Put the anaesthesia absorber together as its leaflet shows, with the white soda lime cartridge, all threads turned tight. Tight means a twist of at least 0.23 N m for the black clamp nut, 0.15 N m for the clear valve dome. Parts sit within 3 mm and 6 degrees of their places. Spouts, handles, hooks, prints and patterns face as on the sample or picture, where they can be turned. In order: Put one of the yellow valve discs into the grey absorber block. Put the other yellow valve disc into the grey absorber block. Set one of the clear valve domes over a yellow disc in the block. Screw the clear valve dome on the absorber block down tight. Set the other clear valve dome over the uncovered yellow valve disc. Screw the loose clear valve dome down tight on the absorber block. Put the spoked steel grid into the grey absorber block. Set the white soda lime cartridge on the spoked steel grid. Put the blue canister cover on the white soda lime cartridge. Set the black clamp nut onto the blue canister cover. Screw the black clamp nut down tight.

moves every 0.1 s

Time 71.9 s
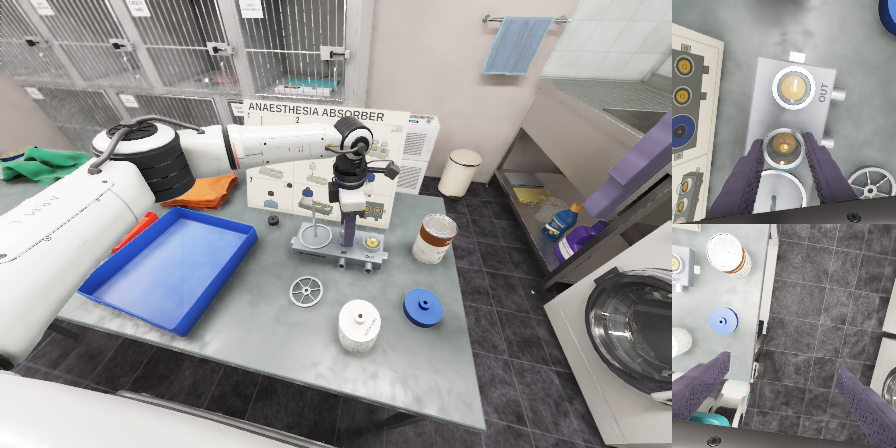C546 R591543297500600500598500479128e611481225 L506611350500600501510501400047e439536317

hold
hold
hold
L500505500
L500509500500504500500
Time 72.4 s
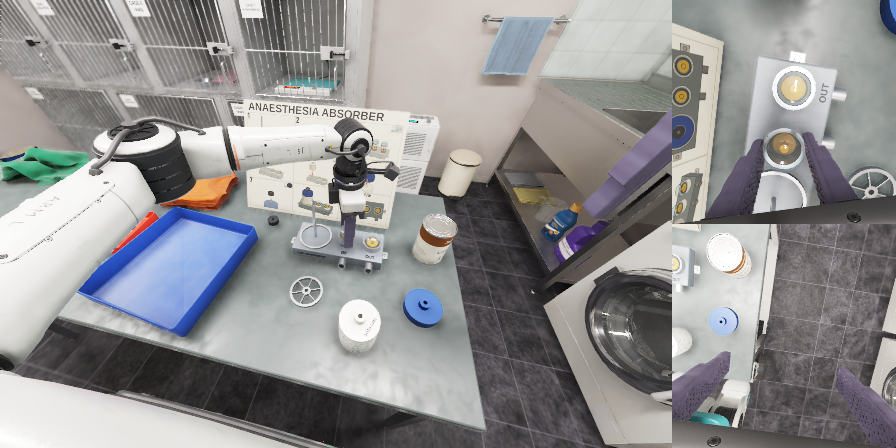C546 R591543297500600500598500479128e611481225 L506612351500600501510501400047e439537317

L500506500500523500500
L500503500500543500500
L500503500500552500500
L499502500500554500500
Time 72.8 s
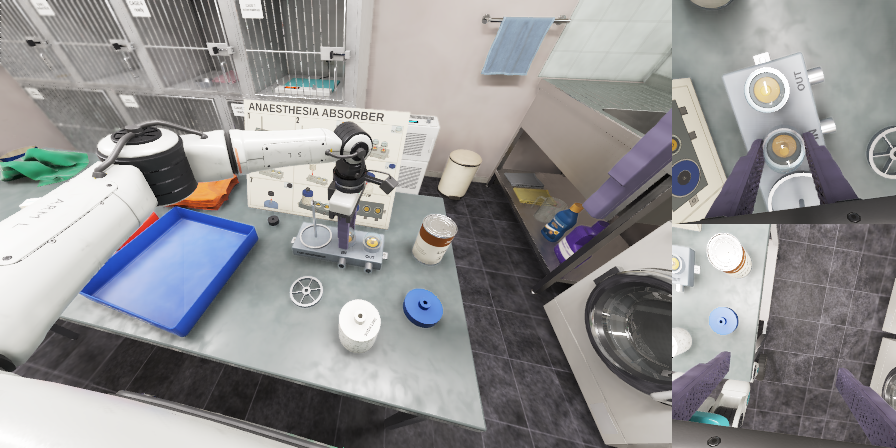C546 R591543298500600500598500479128e611481225 L506613351500600500457500410047e439538317

L499502500500555500500
L500502500500554500500
L500502500500554500500
L500502500500554500500
